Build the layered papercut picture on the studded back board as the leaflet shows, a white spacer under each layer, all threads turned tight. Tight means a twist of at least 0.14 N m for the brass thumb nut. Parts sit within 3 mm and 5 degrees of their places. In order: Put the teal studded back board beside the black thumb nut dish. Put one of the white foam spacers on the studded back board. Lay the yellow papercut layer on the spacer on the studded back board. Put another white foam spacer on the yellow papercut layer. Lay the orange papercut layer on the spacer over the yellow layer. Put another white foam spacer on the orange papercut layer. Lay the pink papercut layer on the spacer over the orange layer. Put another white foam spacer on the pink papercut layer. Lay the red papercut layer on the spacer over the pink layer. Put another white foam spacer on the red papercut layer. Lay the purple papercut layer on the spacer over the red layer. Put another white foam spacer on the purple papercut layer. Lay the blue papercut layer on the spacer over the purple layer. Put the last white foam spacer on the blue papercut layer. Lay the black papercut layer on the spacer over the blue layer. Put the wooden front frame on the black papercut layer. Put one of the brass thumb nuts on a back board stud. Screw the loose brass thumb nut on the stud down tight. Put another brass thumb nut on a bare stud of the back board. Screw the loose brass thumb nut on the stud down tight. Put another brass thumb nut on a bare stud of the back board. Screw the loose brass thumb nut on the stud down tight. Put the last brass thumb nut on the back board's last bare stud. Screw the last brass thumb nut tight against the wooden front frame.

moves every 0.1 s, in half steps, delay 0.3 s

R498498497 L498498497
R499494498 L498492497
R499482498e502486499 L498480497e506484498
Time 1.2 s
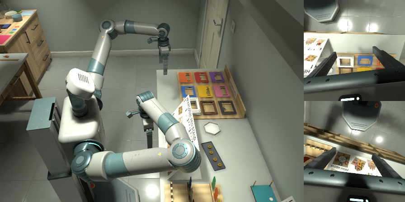C542 R489748457500600500483500599128e525680380 L514727588500600500483500599128e429663602

R499464498e502468499 L498462497e506466498
R498446497e502452499 L498444497e506448498
R498434497e499442498 L496432498e505440497
R498432497e499442498 L498432497e505440497
R498436497e499444498 L499436498e505442497
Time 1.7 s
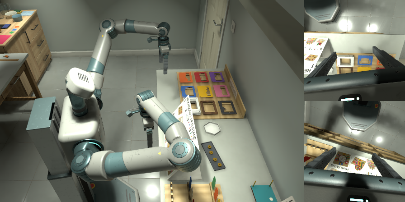C542 R490744457500600500483500599128e525675380 L514724588500600500483500599128e429658602

R498442497e502448499 L499442498e506444498
R498444497e502448499 L499442498e506444498
R499444498e503448501 L498442497e506444498
R496452498e504452502 L498450497e506448501
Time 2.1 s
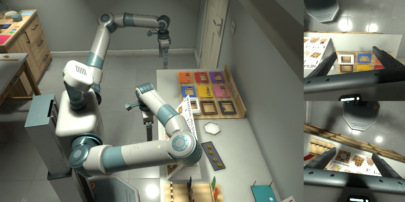C542 R490733457500600500483500599128e524665379 L514713588500600500483500599128e429649602

R496468498e504466502 L498466497e506460501
hold
hold
hold
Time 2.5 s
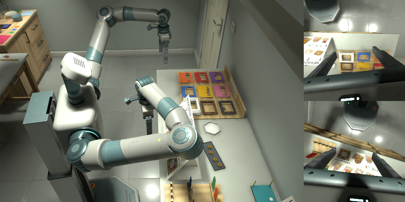C542 R490725457500600500483500599128e524659380 L514705588500600500483500599128e429642602

hold
hold
hold
B500500498
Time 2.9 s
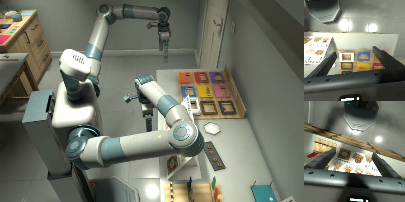C542 R489724457500600500483500599128e525656380 L514703588500600500483500599128e429639602

R499498498 B500501493
B501502485
B502503476
B502504468
B502505461
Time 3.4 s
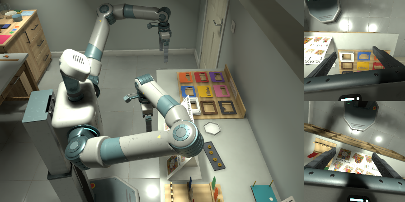C542 R489724456500600500484500599128e523656378 L515703587500600500484500599128e432639602

B503506454
B503507447
B504508441
B504508435
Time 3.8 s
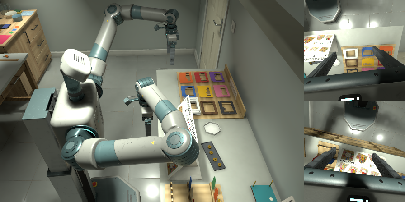C542 R490724450500600500492500600128e518656370 L527703579500600500492500600128e444639600

B505509430
B505510425
B505510421
B505510418
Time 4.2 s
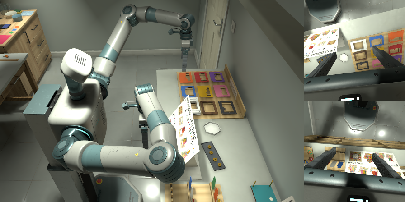C542 R489724439500600500509500600128e504656355 L546703559500600500509500600128e469639594

R496498498 B505511415
B506511413
B506511412
B506511412
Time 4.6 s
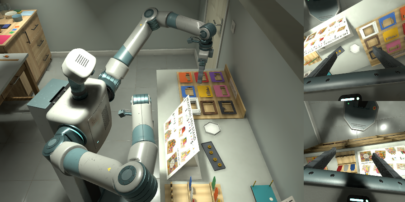C542 R486724423500600500531500595128e481656338 L568703528499600500531500595128e500639580

B505511412
B506511413
B506511415
B505511418
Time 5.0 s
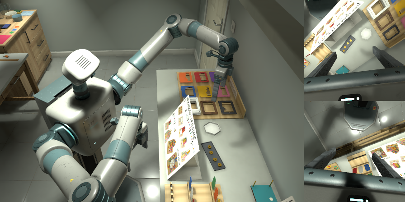C542 R478724407500600500553500584128e452656326 L584703488499600500554500584128e530639555

B505510421
B505509425
B505509429
B504508435
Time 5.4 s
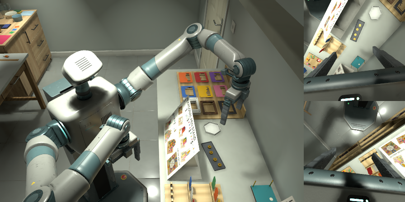C542 R466724394500600500572500569128e421656322 L588703447500600500572500569128e553639525

B504508440
B503507447
B502506453
B502505461
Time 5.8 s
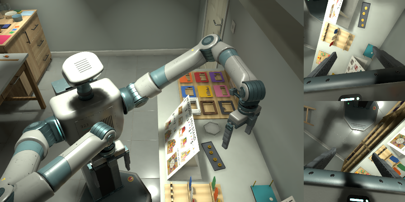C542 R453724385500600500586500551128e391656325 L584703409500600500586500551128e568639490

B502504468
B502503476
B501502484
L497498502 B500501492
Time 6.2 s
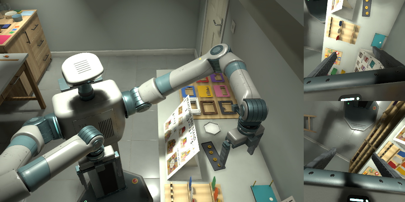C542 R444724381500600500592500539128e376656330 L577703388500600500592500539128e572639472

hold
hold
hold
hold
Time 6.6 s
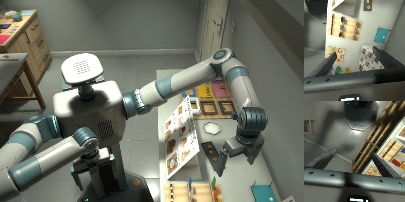C542 R442724380500600500593500536128e373656331 L575703382500600500593500536128e572639467

hold
hold
L501496504
L505494508499498498500
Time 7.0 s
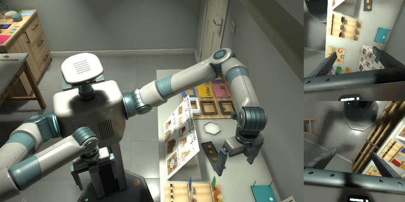C542 R441724380500600500593500536128e373656331 L575703382500600500593500536128e572639467

L513494513
L519492518499496498500e502500513
L527492523498496497500e500500519
L533490529496494498500e500500526
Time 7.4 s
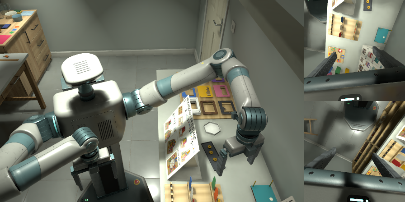C542 R441724380500600500593500536128e373656331 L576703383500600500593500536128e573639468

L539492534496494498500e501502531
L545490540496492498500e501504535
L551490545497492495500e503504537
L556492549497492495500e503508541
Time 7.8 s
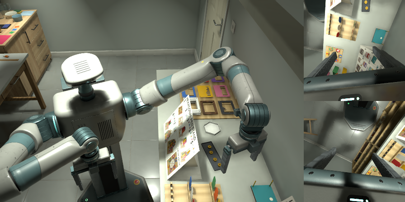C542 R441724380500600500593500536128e373656331 L580702386501600499592499538128e573639472

L560494554495490496500e504510546
L561496560495490496500e504514550
L563500566496490498500e503518553
L563504571496490498500e505522552
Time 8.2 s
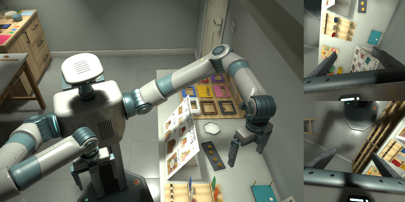C542 R441724380500600500593500536128e373656331 L588701392503600497591499542128e573640479

L564510573496490498500e505526554
L563514574496490498500e505528554
L562520576496490501500e505534554
L560528578496490501500e506538553
